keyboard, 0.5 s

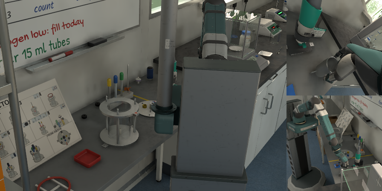R 327 852 1901, 0 100 0, 11 0 99, 47, tips 15 4 124, 16 89 126, 6 43 75. Base. Camera 956, 1 45 89, 100 -2 0

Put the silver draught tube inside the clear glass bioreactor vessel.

> x13 thumb 0 8 -1 index 0 -9 -1
